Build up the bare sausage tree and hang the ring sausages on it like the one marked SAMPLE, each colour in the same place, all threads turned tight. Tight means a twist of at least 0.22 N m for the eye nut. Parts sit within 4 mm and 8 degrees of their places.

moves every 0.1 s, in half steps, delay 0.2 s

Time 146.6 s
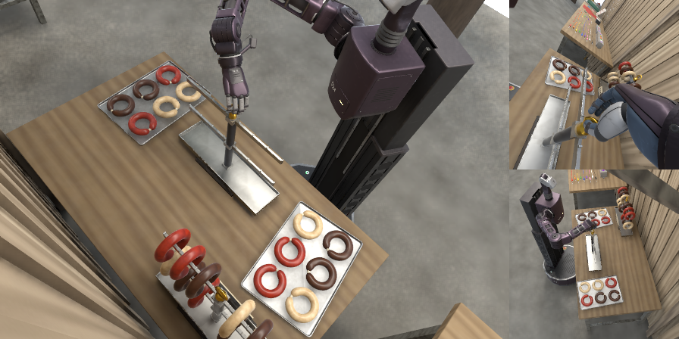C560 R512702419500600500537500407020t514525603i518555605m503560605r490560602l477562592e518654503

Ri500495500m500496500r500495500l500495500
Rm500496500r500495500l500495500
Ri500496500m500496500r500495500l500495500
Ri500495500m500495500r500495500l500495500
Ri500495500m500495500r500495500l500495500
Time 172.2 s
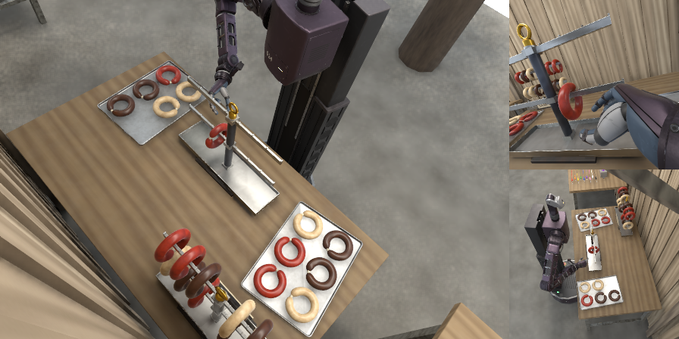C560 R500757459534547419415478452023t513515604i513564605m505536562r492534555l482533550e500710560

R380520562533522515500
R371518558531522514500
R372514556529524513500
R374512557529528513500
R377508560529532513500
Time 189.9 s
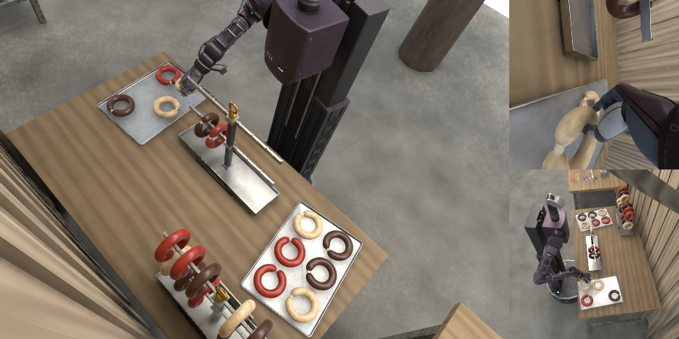C560 R464773491454587520467504406010t514523604i514555605m506537553r492535548l482535543e529723558

R470456458466514449500
R470456453467514447500
R472458445468512445500
R474460442470512444500e432506467
R476464438473512443500
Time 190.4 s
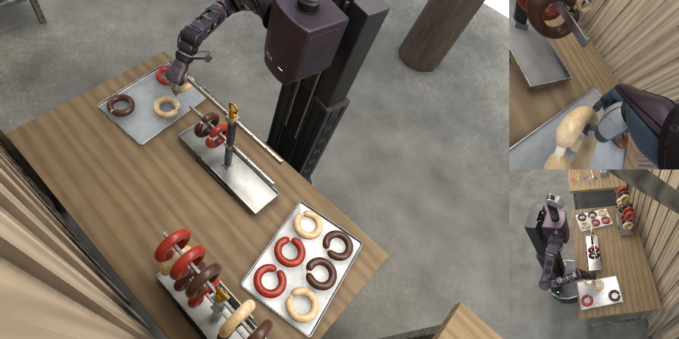C560 R459763481495600495455494411010t513523604i514555605m506537553r491535547l482535543e509716560

R481466436474512442500
R486470435477512441500
R490472436477512441500
R494478441479514440500
R499482445481514441500
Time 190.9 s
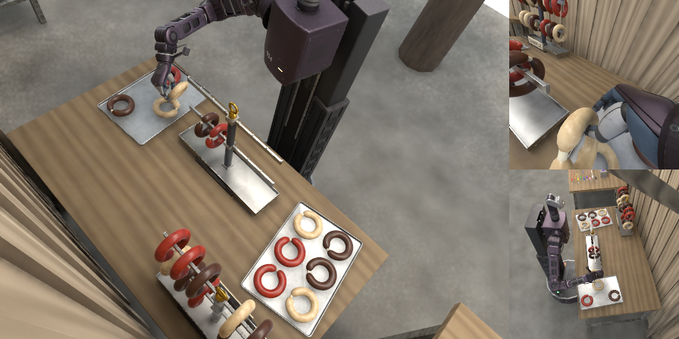C560 R455755466539588473445499417010t511524604i514555605m506537553r491535547l482535543e494720549

R507490452486514443500t505517495r500501500
R511494461489512452500
R511498474493510465500
R507498486496506482500
hold
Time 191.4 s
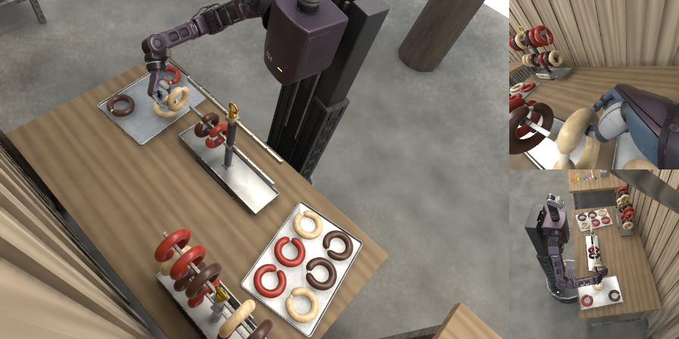C560 R457751454569558457439515422010t511524604i514555605m506537553r491536547l482535542e489727537

hold
R503498499500500500500t506518494
hold
hold
hold
hold
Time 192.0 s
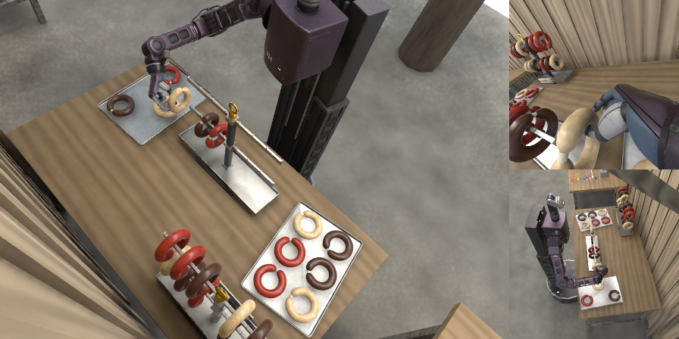C560 R457751453571554455438517423010t511523604i514555605m506537553r491536547l482535542e489728536

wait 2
R504500502504504502500
R506500501507508504500
R518500491508510506500t506517494
R529500479508510506500
R542500461
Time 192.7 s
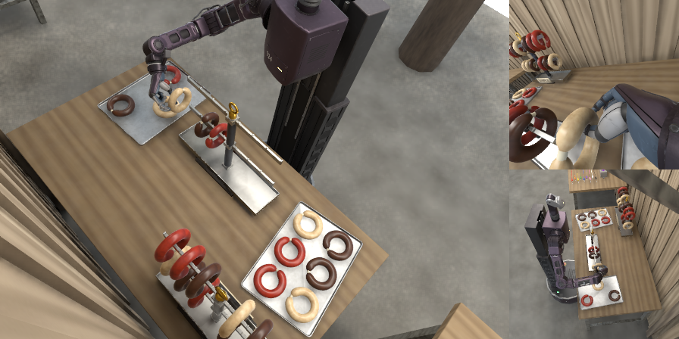C560 R458751453569556454436518425010t512524604i514555605m506537553r491536547l482535542e490727537

R550500451
R550504451
R543508459
R530516477
R521522490500500500500
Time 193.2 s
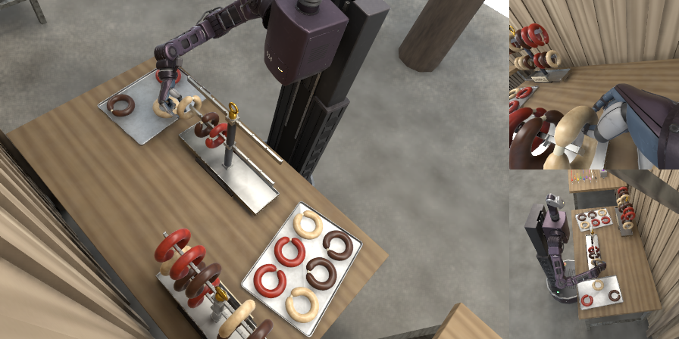C560 R467751445566559453433518428010t514523604i514555605m506537553r491536547l482535542e493730536

R509522500
R506516501t502513496i501487496
R503510499t501504499i500496499
Rt500499500i500501500
R501500498t501497500i501503500
